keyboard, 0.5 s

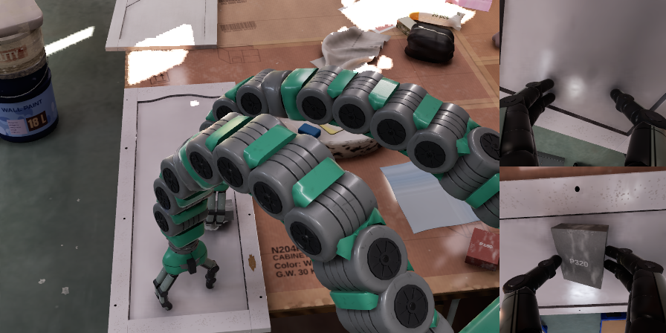R -98 1150 1175, -14 99 -2, 10 -1 -100, 62, tips 0 -40 145, 12 39 146, -12 39 146. L -142 1170 945, -1 100 0, 89 1 46, 83, tips 0 50 146, 12 -50 147, -12 -50 147. Camera 1196, -1 66 76, 100 1 0

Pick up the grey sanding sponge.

R> f1 x1 L> z2
